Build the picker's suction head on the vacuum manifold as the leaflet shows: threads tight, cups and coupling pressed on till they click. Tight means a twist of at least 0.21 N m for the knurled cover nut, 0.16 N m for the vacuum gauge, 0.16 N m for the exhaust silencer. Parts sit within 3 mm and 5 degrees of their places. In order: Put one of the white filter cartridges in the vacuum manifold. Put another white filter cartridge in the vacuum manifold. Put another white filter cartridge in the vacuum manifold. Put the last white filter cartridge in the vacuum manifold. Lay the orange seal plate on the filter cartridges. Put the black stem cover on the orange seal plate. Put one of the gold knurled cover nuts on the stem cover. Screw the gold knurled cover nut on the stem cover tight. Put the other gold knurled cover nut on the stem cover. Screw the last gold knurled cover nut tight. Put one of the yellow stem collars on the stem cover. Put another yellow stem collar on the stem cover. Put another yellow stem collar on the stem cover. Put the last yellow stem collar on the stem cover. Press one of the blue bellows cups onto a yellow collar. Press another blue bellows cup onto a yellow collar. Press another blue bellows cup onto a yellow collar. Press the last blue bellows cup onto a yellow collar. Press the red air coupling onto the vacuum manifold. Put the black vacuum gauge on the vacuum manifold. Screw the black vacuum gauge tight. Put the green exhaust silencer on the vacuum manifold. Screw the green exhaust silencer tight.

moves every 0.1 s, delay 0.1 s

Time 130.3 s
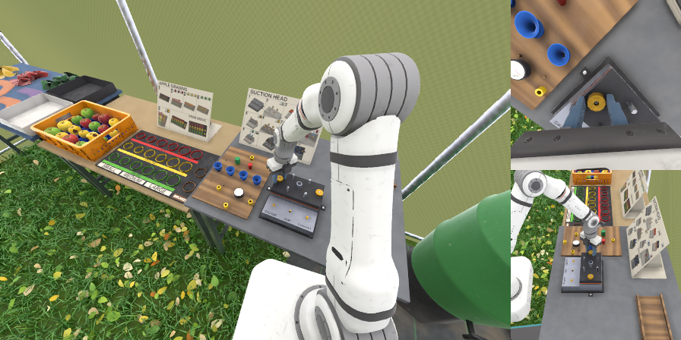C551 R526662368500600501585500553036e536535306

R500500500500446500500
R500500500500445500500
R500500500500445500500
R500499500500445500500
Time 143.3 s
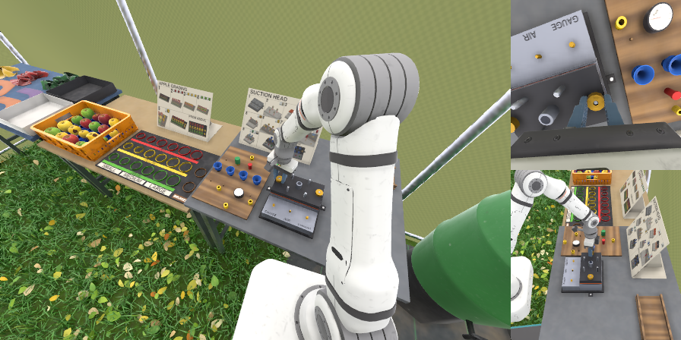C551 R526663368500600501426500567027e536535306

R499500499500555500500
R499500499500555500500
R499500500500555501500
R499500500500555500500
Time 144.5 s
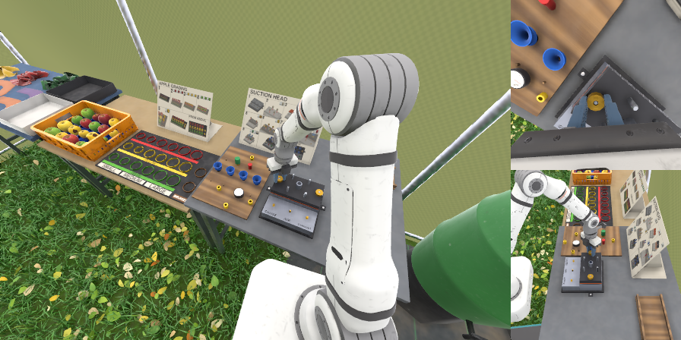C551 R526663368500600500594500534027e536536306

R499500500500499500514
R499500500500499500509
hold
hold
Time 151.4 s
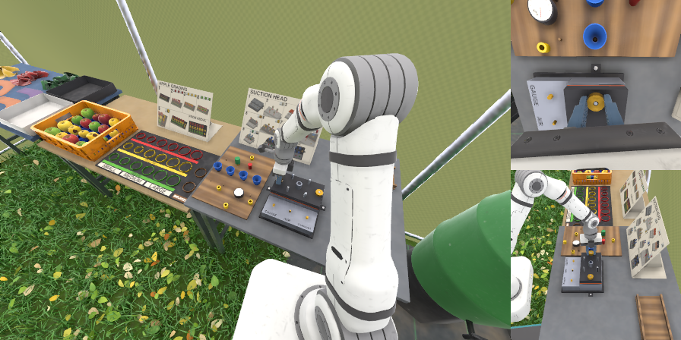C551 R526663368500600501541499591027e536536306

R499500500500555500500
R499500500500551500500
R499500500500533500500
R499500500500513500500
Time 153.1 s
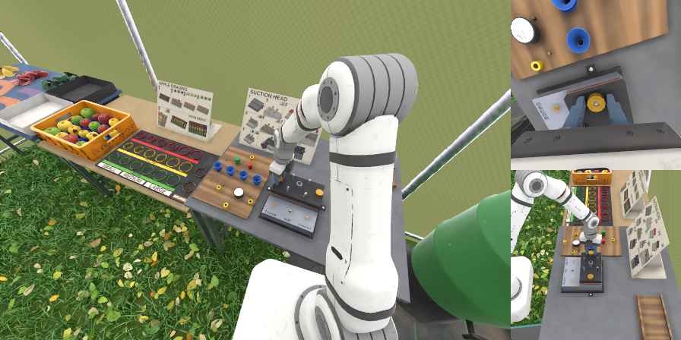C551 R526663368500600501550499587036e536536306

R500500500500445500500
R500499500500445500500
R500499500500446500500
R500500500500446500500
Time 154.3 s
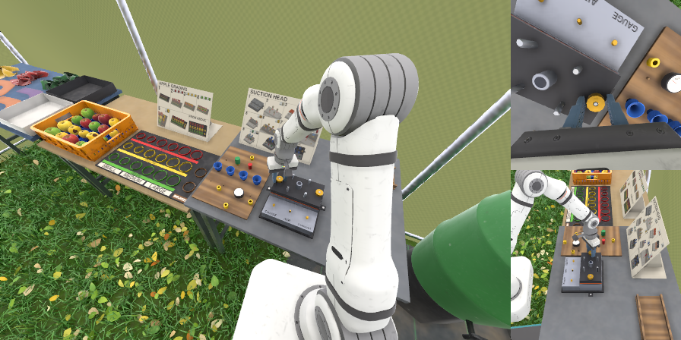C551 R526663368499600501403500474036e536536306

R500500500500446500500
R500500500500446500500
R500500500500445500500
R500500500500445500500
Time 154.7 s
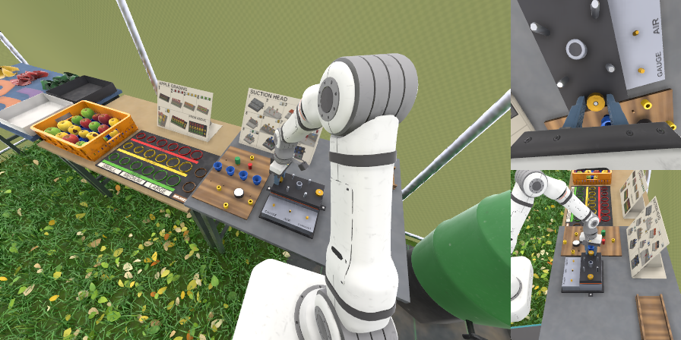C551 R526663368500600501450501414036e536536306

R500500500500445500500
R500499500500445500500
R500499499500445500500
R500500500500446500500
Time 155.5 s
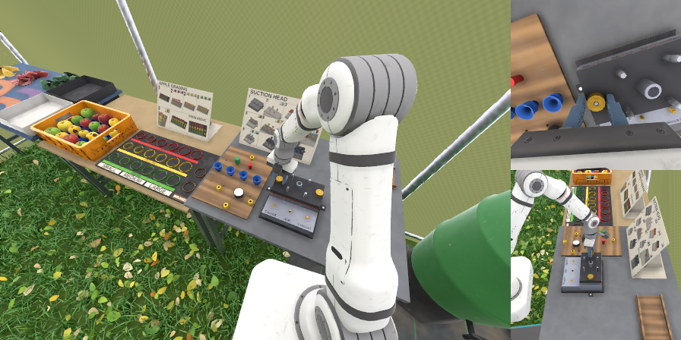C551 R526663368500600500586500448036e536536306

hold
R500500500500500500493
hold
hold
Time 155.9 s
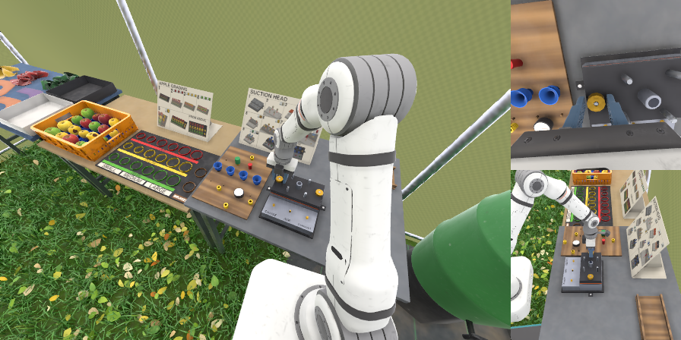C551 R526663368500600500591500459036e536536306

hold
R500499499500500500493
hold
hold
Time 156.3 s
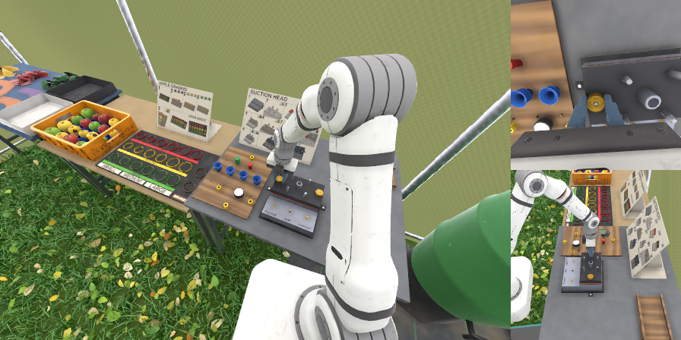C551 R526663368500600500591500459027e536536306

hold
R499499500500504500493
R499499500500522500504
R499499500500542500500
R499499500500553500500
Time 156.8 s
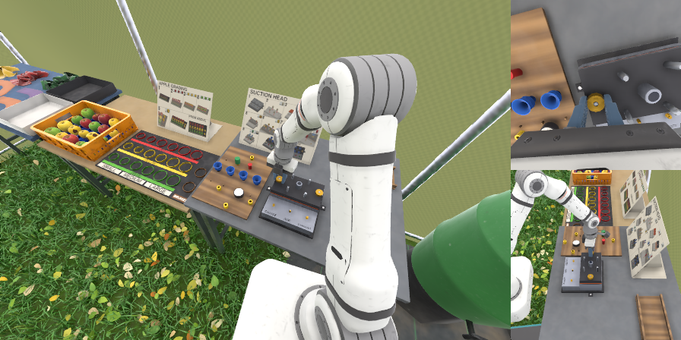C551 R526663368500600500581500441027e536536306

R499499500500556500500
R499499500500556500500
R499499500500556500500
R499499500500556500500
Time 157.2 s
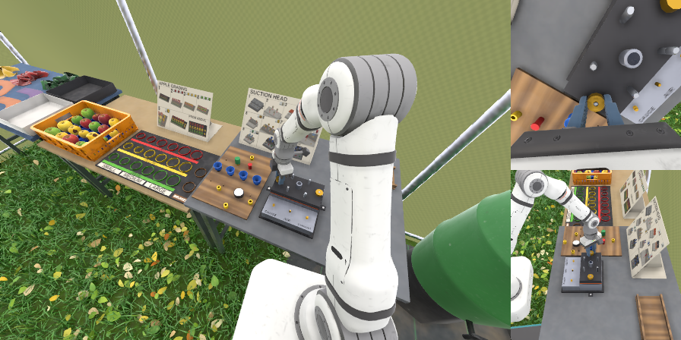C551 R526663368500600500516500401027e536536306

R499499500500557500500
R499499500500557500500
R499499500500556500500
R499500500500556500500
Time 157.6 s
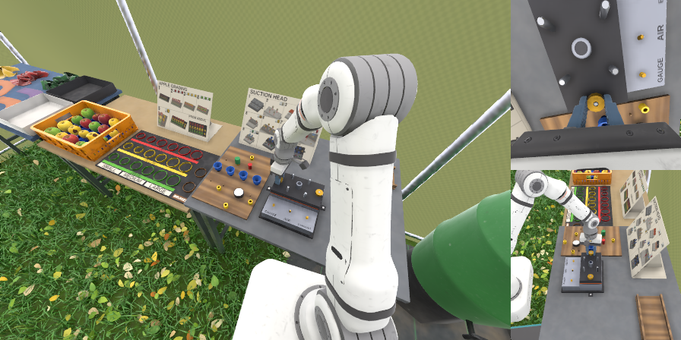C551 R526663368500600501440500420027e536536306

R499500500500556500500
R499500500500556500500
R499500500500557500500
R499500500500557500500
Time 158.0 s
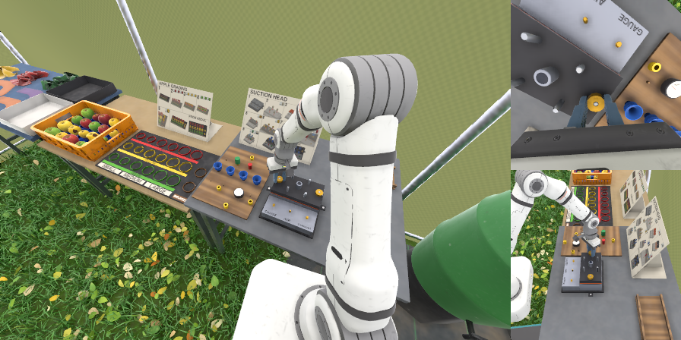C551 R526663368500600501401500486027e536536306

R500500500500556500500
R500500500500556500500
R500500500500556500500
R500500500500556500500
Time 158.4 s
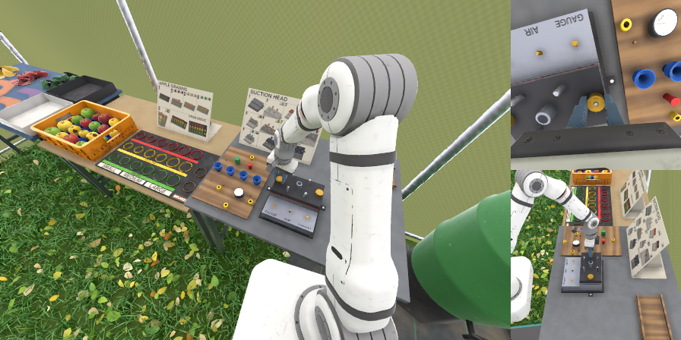C551 R526663368500600501421499562027e536536306

R500500500500556500500
R500500500500555500500
R500500500500554500500
R500500500500550500500
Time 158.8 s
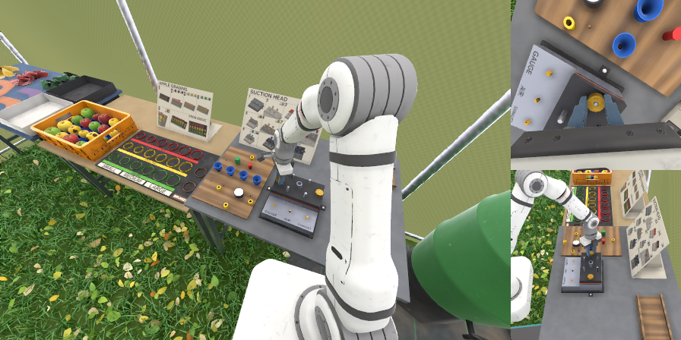C551 R526663368500600501488499599027e536536306

R500500500500544500500
R500500500500537500500
R500500500500530500500
R500500500500523500500
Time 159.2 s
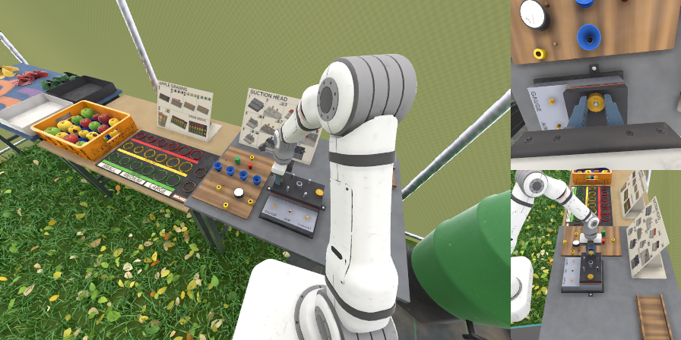C551 R526664368500600501546499589027e536536306

R500500500500517500500
R500500500500513500500
R500500500500510500500
hold
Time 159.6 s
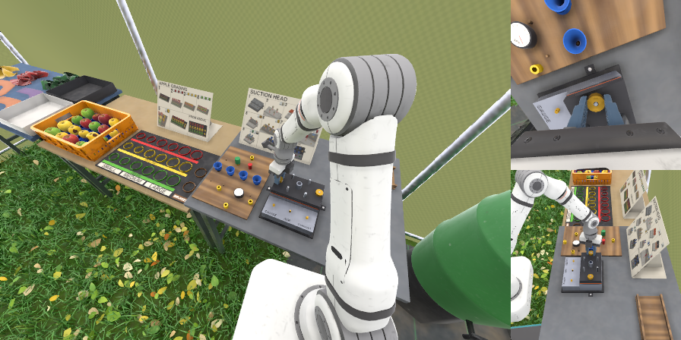C551 R526664368500600501564499577027e536536306

hold
hold
R500500499500502500515
R500500499500502500509
hold
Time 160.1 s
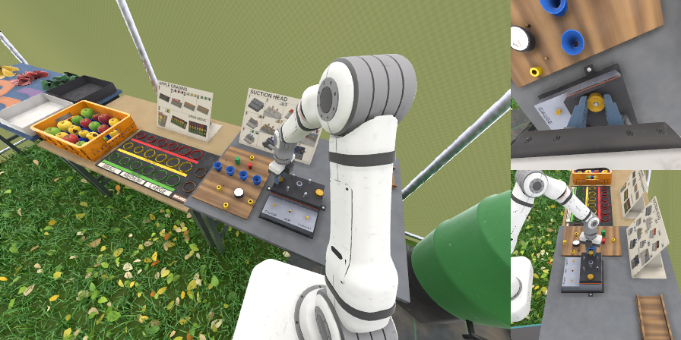C551 R526664368500600501567499575030e536536306

R500499500
R500499500500500500500
hold
R500500500
hold
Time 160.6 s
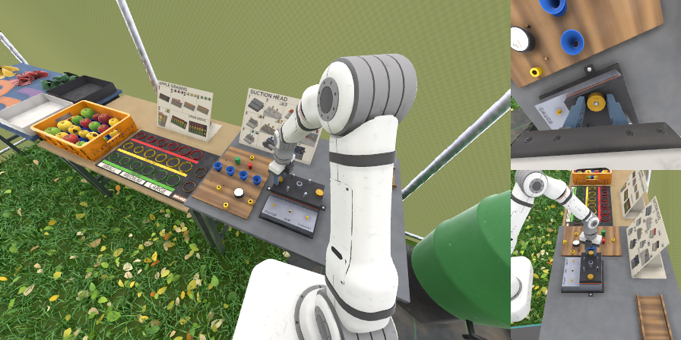C551 R526663368500600501567499574036e536536306

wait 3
R500500500500480500500
R500500500500459500500
R500500500500449500500
R500499500500452500500
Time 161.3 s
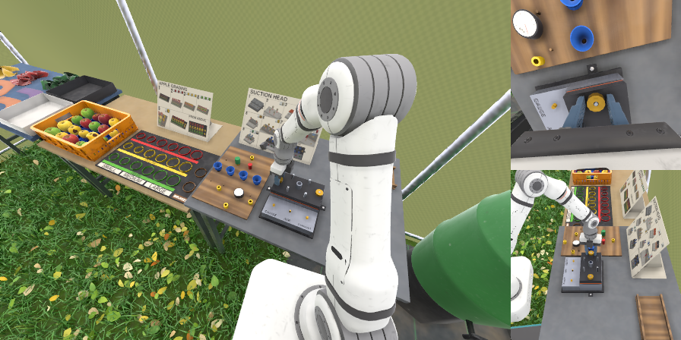C551 R526664368500600501544499590036e536536306

R500495500500469500500
R499490499500487500500
R495486497
R490485495500498500497
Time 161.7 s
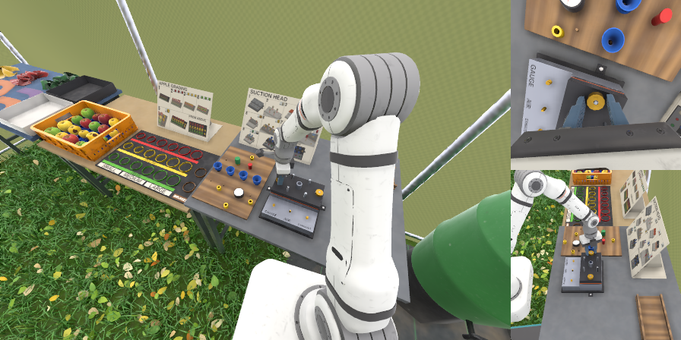C551 R526662368500600501499499600036e536535305

R483490491500492500500
R478496488500487500500
R475502487500484500500
R475505488500482500500
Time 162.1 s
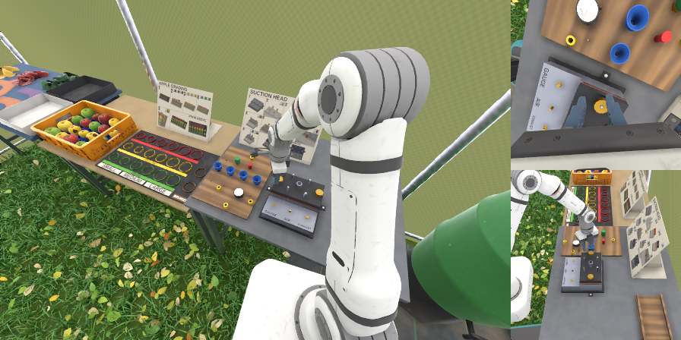C551 R519658365500600501489499599033e533532301

R476507487499482500500
R477508487499482500500
R477509488500482501500
R477510488500482501500
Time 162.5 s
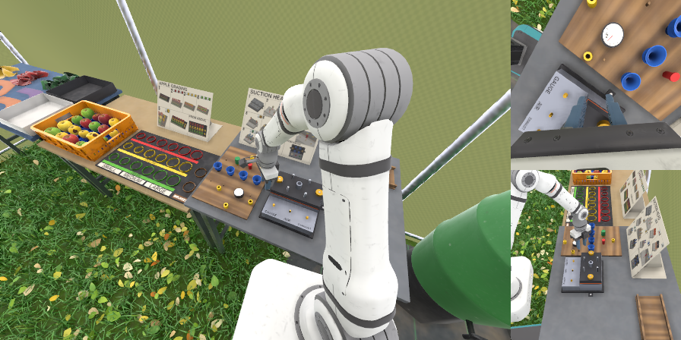C551 R509660359500600501464500593033e528533300

R478511488500482500500
R478512488500483500500
R480512489500487500500
R483512491500491500500
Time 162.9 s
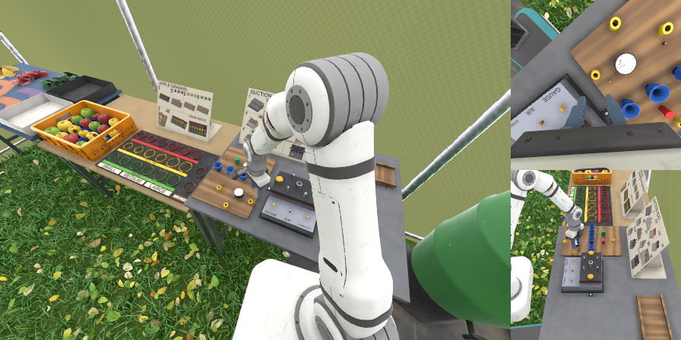C551 R500665354500600501441499581033e523534300

R489510494500495500500
R495507498
R498503499
hold
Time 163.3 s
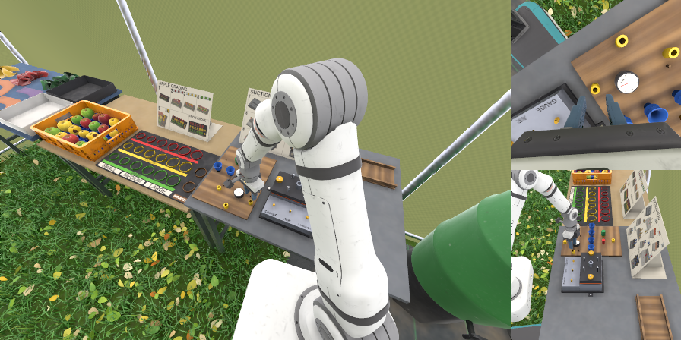C551 R495669352500600501435499576033e519536302

R500500500
hold
hold
hold
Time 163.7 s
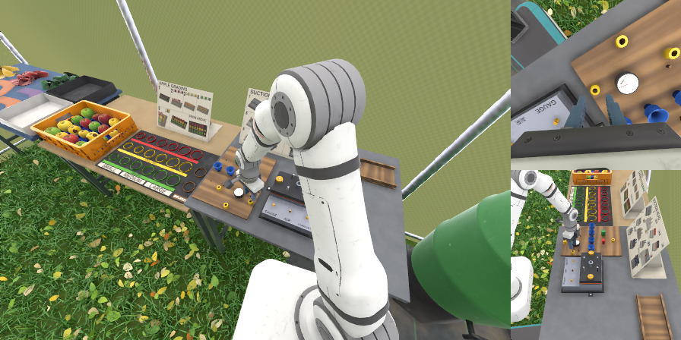C551 R495669352500600501435499576033e519536302

R500503499
R500508499
R500516499
R499522499
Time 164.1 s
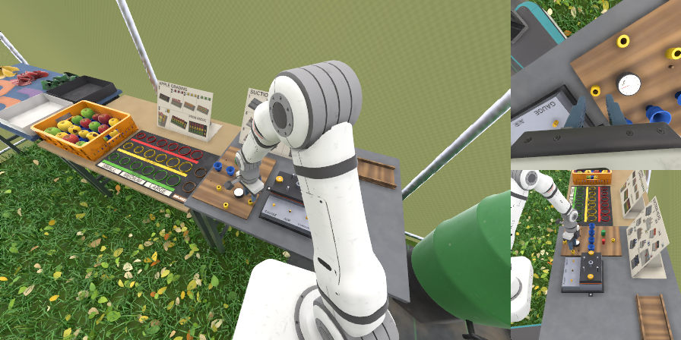C551 R495672352500600501435499576033e518537303

R499523499
R500520499
R500513500
R500508500
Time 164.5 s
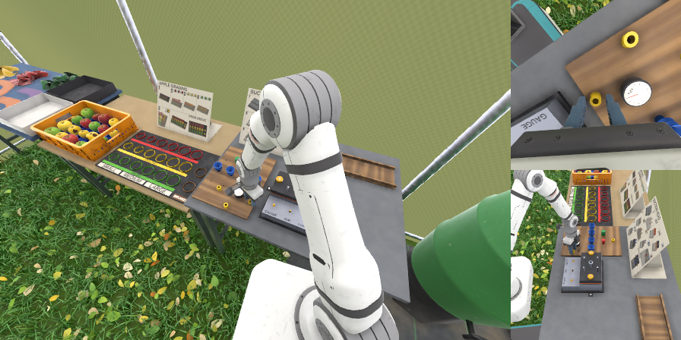C551 R494681351500600501435500576033e516542308

R500504500
hold
hold
R500499500500500500467
hold
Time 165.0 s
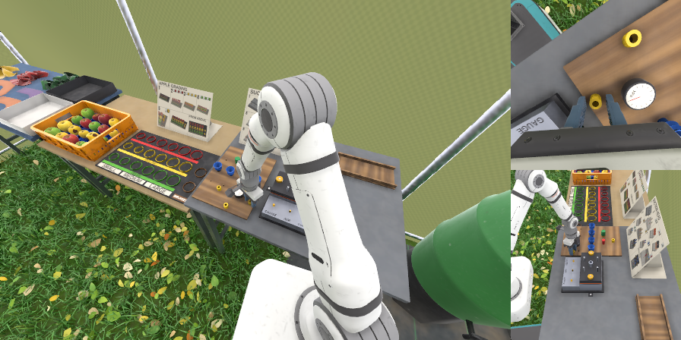C551 R494682352500600501435499576033e515543309

hold
hold
hold
hold
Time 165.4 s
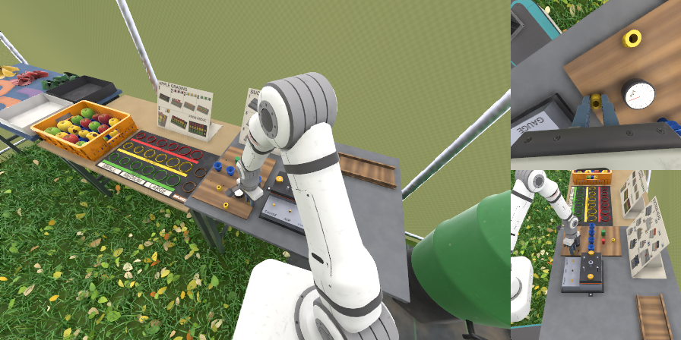C551 R494682352500600501435499576018e515543309

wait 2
R500495500
R501489500
R504480500
R508472501
R518465504500499500500
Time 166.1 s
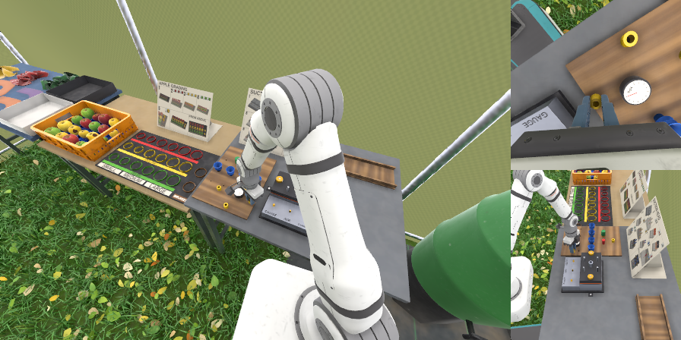C551 R495678352500600501435499576018e517541307

R529462506499498500500
R539465508499498500500
R543469509500498500500
R546475510500498500500
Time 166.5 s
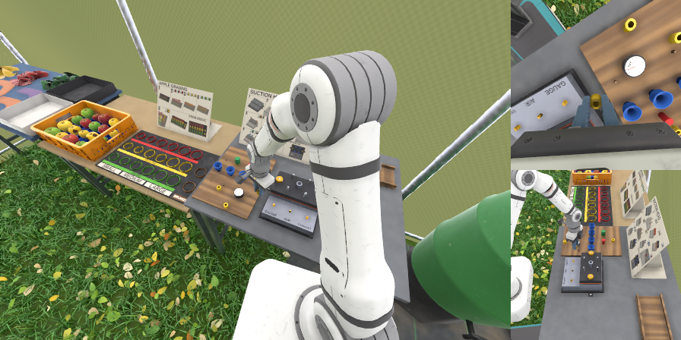C551 R506663354500600500433499574018e526532299

R549478510500498500500
R551482511500498499500
R551484511500498499500
R551488510500498499500
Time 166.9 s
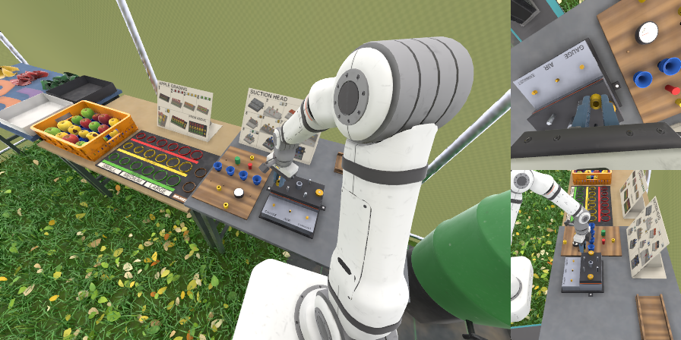C551 R526653358499600501431499572018e537528294

R550492511500498500500
R546497510500498500500
R540501509500498499500
R532506506
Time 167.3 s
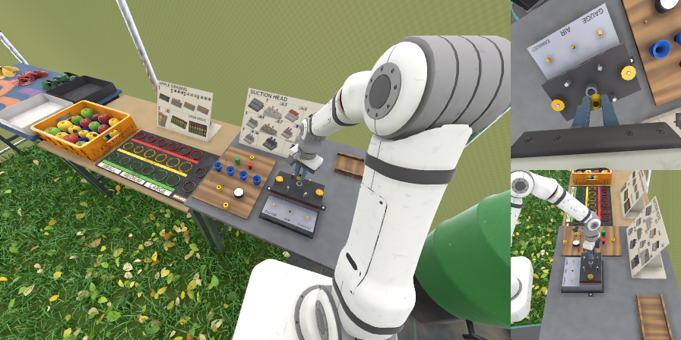C551 R546650362499600501429499570018e546528294

R523509504
R513509503
R505507502
R501505500
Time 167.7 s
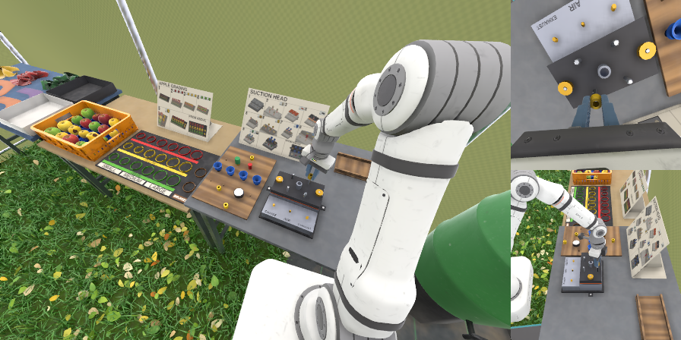C551 R557653364500600500428500569018e550530297

hold
hold
R500499500
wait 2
R500500500
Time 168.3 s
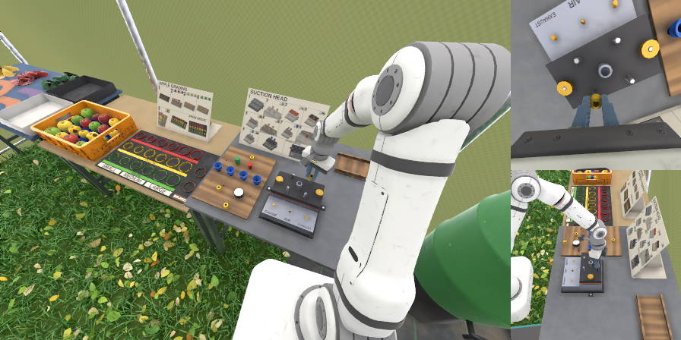C551 R557654364500600501428500569018e550530298

R500502499
R501503499
R501505500
R500505500
R499506500
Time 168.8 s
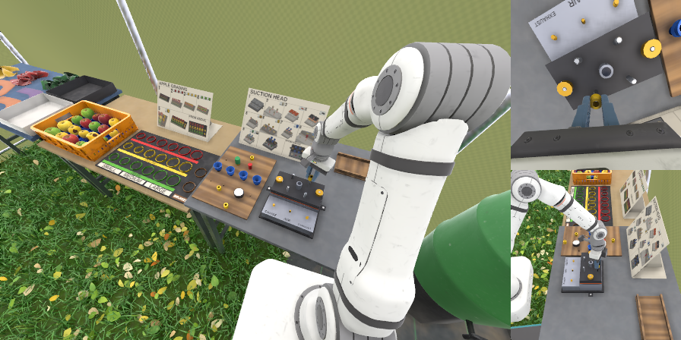C551 R557655364500600500428500570018e551531299

R500506500
R500506500
R500505500
R500505499
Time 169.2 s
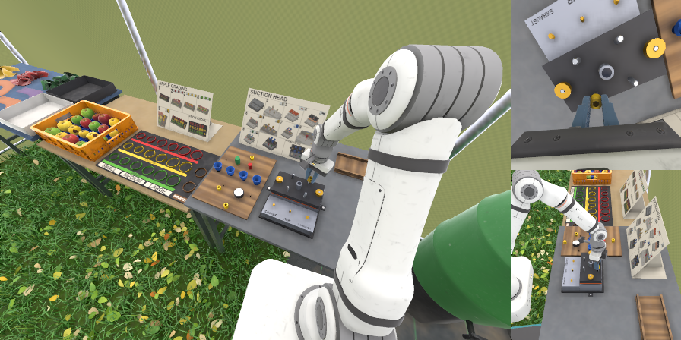C551 R557658364500600501428500570018e551532300

R500506500
R500506500
R500506500
R500505499
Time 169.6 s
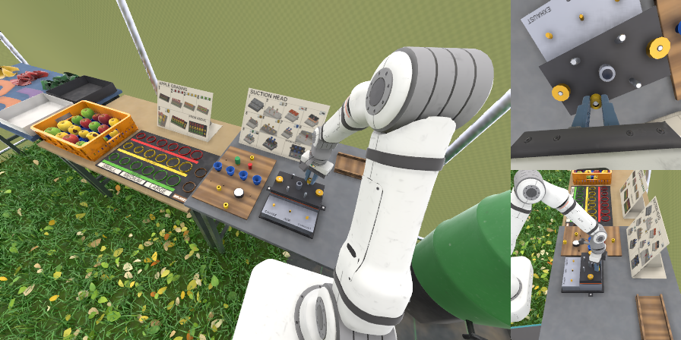C551 R557660364500600500428500570018e551533302

R500506500
R500506500
R500504500
hold
